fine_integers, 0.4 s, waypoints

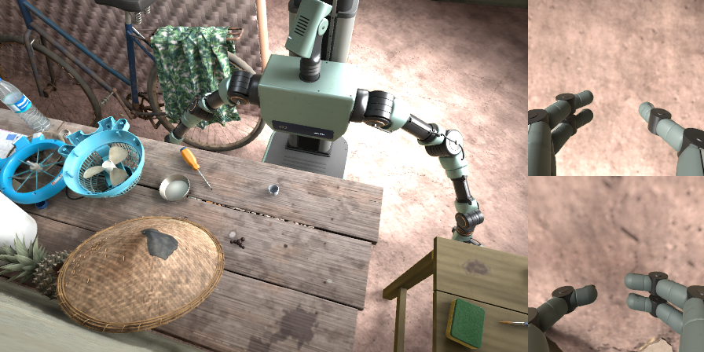R 81 -682 61, -1 0 -100, 63 -78 -1, 27, tips 0 -27 129, 12 16 131, -12 18 131. L 231 732 138, 19 22 -96, 74 -67 -1, 50, tips 0 34 146, 12 -33 146, -12 -33 147. Camera 856 131 1497, -49 -21 -85, -28 96 -7
8146,-68221,6068,-29591,-10430,222,2692,0,-2697,12948,1151,1623,13082,-1151,1787,13087,23144,73232,13808,-27392,-12057,-3932,4995,0,3399,14564,1151,-3279,14635,-1151,-3333,14682

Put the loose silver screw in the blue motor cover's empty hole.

6450,-67871,5599,-28289,-13200,257,1575,0,-1783,12973,1152,1333,13021,-1152,1371,13037,23135,73233,13789,-27392,-12057,-3928,4995,0,3405,14519,1152,-3316,14626,-1151,-3338,14603
